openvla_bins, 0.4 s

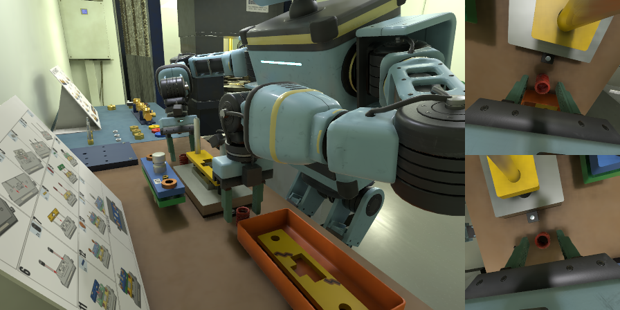R -152 3 873, 14 99 5, -89 15 -42, 56. L 21 116 579, 0 94 34, 90 -15 42, 56. Base. Camera 1226, 1 -94 -35

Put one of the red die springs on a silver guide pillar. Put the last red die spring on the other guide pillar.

128 129 128 128 128 128 37 128 129 128 128 128 128 37 128 128 128
